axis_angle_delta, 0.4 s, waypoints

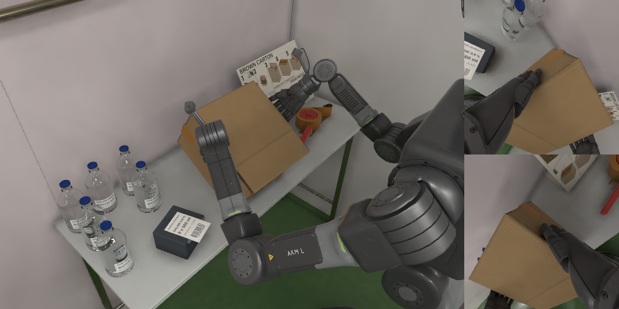R 554 -173 1029, 27 92 -29, 46 -39 -80, 32, tips 56 104 74, 27 145 95, 4 156 99, -17 147 95, -40 123 85. L 569 1 1029, 11 -95 -29, -52 -30 80, 31, tips 56 -104 74, 27 -144 96, 4 -155 100, -18 -146 96, -39 -122 86. Base. Camera -33 673 1705, 51 -58 -64, -76 -65 -2

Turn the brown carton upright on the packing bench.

right position: 2.9 0.1 -3.5; rotation: 0.21 0.97 0.15 20.9; gripper: 1.6; thumb: 0.0 0.0 0.0; index: -0.1 -0.7 0.8; middle: 0.1 -1.3 1.3; ring: 0.0 -0.9 0.9; little: 0.0 0.2 -0.1
left position: 2.4 -2.0 -3.4; rotation: -0.06 1.00 0.00 20.3; gripper: 1.5; thumb: 0.0 0.0 0.0; index: 0.0 0.6 0.6; middle: 0.0 1.1 1.1; ring: 0.1 0.7 0.8; little: -0.1 0.2 0.2
base: 0.0 0.0 0.0
